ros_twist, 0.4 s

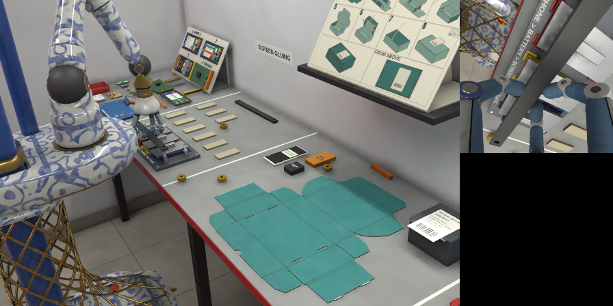R 320 155 64, -1 -3 -100, 100 3 -1, 24, tips 0 -25 133, 15 9 133, -15 9 133. Base. Camera -148 -1390 808, 39 79 -47, 87 -48 -7

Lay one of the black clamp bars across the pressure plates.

twist: {linear: {x: -0.002, y: -0.001, z: -0.040}, angular: {x: 0.00, y: 0.00, z: 0.00}}
gripper: {position: 0.009}
thumb: {thumb_x: 0.000, thumb_y: 0.000, thumb_z: 0.000}
index: {index_x: 0.000, index_y: 0.000, index_z: 0.000}
middle: {middle_x: 0.000, middle_y: 0.000, middle_z: 0.000}
cmd_vel: {linear: {x: 0.000, y: 0.000}, angular: {z: 0.000}}
